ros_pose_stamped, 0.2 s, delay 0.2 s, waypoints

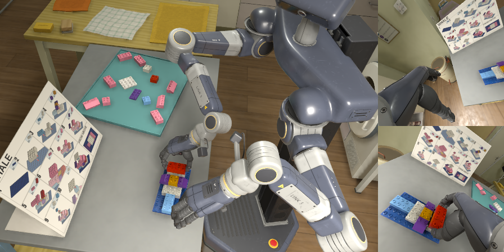R 412 124 75, 5 14 -99, 95 -32 0, 58, tips 15 11 124, 23 83 126, 6 84 125, -10 42 56, -22 42 51. L 391 405 280, 0 0 -100, -100 0 0, 96, tips 15 12 123, 21 -106 124, 4 -106 125, -13 -107 122, -28 -104 102. Base. Camera 508 794 1034, -13 -66 -74, -99 13 5
right_pose: {position: {x: 0.4122, y: 0.1239, z: 0.0746}, orientation: {x: -0.810, y: -0.582, z: -0.061, w: 0.045}}
right_gripper: {position: 0.0579}
right_thumb: {thumb_x: 0.0151, thumb_y: 0.0105, thumb_z: 0.1245}
right_index: {index_x: 0.0235, index_y: 0.0833, index_z: 0.1256}
right_middle: {middle_x: 0.0064, middle_y: 0.0835, middle_z: 0.1253}
right_ring: {ring_x: -0.0099, ring_y: 0.0423, ring_z: 0.0559}
right_little: {little_x: -0.0218, little_y: 0.0416, little_z: 0.0510}
left_pose: {position: {x: 0.3907, y: 0.4048, z: 0.2805}, orientation: {x: 0.707, y: -0.707, z: 0.000, w: 0.002}}
left_gripper: {position: 0.0960}
left_thumb: {thumb_x: 0.0151, thumb_y: 0.0120, thumb_z: 0.1231}
left_index: {index_x: 0.0211, index_y: -0.1057, index_z: 0.1242}
left_middle: {middle_x: 0.0040, middle_y: -0.1062, middle_z: 0.1253}
left_ring: {ring_x: -0.0125, ring_y: -0.1069, ring_z: 0.1215}
left_little: {little_x: -0.0281, little_y: -0.1044, little_z: 0.1022}
base: {forward: 0.0000, left: 0.0000, turn_left: 0.000}

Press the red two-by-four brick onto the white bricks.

right_pose: {position: {x: 0.4146, y: 0.1238, z: 0.0567}, orientation: {x: -0.810, y: -0.582, z: -0.061, w: 0.045}}
right_gripper: {position: 0.0436}
right_thumb: {thumb_x: 0.0171, thumb_y: 0.0384, thumb_z: 0.1202}
right_index: {index_x: 0.0225, index_y: 0.0690, index_z: 0.1244}
right_middle: {middle_x: 0.0060, middle_y: 0.0702, middle_z: 0.1230}
right_ring: {ring_x: -0.0095, ring_y: 0.0412, ring_z: 0.0568}
right_little: {little_x: -0.0207, little_y: 0.0398, little_z: 0.0524}
left_pose: {position: {x: 0.3906, y: 0.4050, z: 0.2804}, orientation: {x: 0.707, y: -0.707, z: 0.000, w: 0.002}}
base: {forward: 0.0003, left: 0.0006, turn_left: 0.001}
